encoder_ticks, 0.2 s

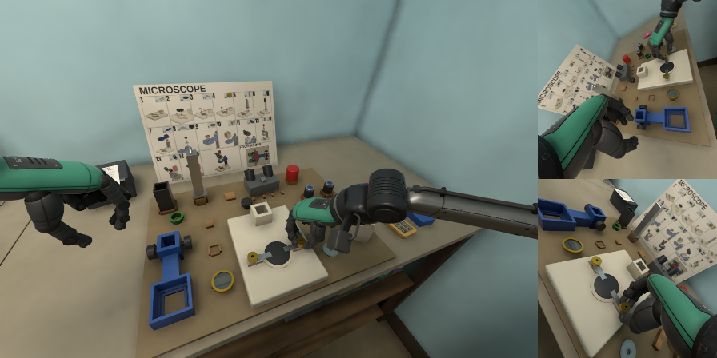R joints 87 81 -84 136 66 -52 26, 432 -183 55, 0 -1 -100, 82 57 0, 11, tips 15 34 124, 24 60 125, 5 60 124, -10 42 56, -22 42 51. L joints 122 76 -95 130 99 -62 7, 431 162 185, 0 0 -100, -66 75 0, 28, tips 15 -25 124, 24 -68 125, 7 -68 125, -10 -40 66, -22 -39 59. Torso joints 183. Base. Head -14 26. Camera 182 -22 442, 76 -22 -61, -24 -97 5
3035,2970,1093,3595,2802,1459,2347,11,15,34,124,24,60,125,5,60,124,-10,42,56,-22,42,51,3438,2914,969,3531,3176,1346,2128,28,15,-25,124,24,-68,125,7,-68,125,-10,-40,66,-22,-39,59,183,0,0,2048,1885,2343

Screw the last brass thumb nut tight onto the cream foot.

3033,2970,1094,3600,2783,1454,2375,0,19,61,111,21,44,118,5,48,119,-11,42,56,-21,41,52,3438,2913,969,3531,3175,1346,2129,28,15,-26,124,24,-68,125,7,-68,125,-10,-40,65,-21,-39,60,184,0,0,2048,1886,2343
